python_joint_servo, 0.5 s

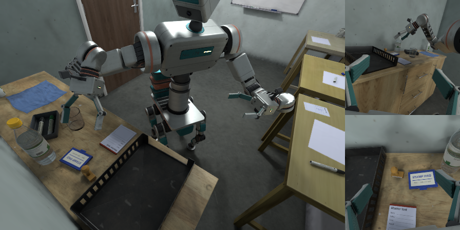R joints -33 61 82 140 -158 120 15, 408 -634 182, 56 -41 -72, -66 -75 -9, 134. L joints 53 21 -28 96 -84 86 -88, 541 3 184, -25 -97 4, -97 25 -4, 134. Torso joints 173. Camera 895 -519 632, -63 35 -69, 43 90 6
right.servo_j([-0.581, 1.072, 1.424, 2.449, -2.765, 2.086, 0.262])
right.gripper.move(0.134)
left.servo_j([0.932, 0.368, -0.492, 1.673, -1.462, 1.509, -1.528])
left.gripper.move(0.134)
torso.move(0.173)

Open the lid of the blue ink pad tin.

right.servo_j([-0.752, 1.034, 1.394, 2.448, -2.834, 2.072, 0.345])
left.servo_j([0.975, 0.303, -0.523, 1.540, -1.424, 1.567, -1.599])
